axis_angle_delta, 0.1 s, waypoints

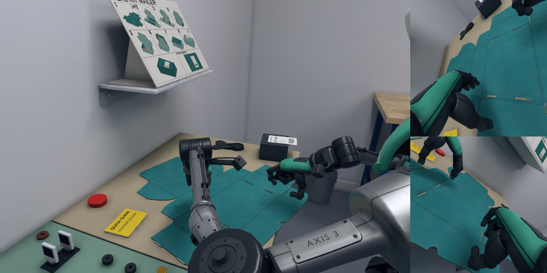R 388 -57 62, 22 0 -97, 97 0 22, 29, tips 16 16 107, 16 77 108, 7 44 74, -10 40 66, -22 39 60. L 533 141 63, 6 7 -100, -57 82 2, 82, tips 15 1 125, 21 -95 125, 4 -96 125, -12 -97 122, -28 -98 106. Base. Camera 66 636 521, 63 -69 -37, -74 -68 1

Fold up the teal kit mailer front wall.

right position: -3.8 2.6 -6.0; rotation: -0.01 -1.00 0.01 18.0; gripper: 3.0; thumb: 0.0 0.0 0.0; index: 0.0 0.0 0.0; middle: 0.0 0.0 0.0; ring: 0.0 0.0 0.0; little: 0.0 0.0 0.0
left position: 0.5 -5.0 0.0; rotation: 0.01 -0.17 -0.99 25.0; gripper: 8.4; thumb: 0.0 0.2 -0.1; index: 0.0 -0.1 0.0; middle: 0.0 -0.1 0.0; ring: 0.0 -0.1 0.0; little: 0.0 0.0 0.0
base: 0.0 0.0 0.0
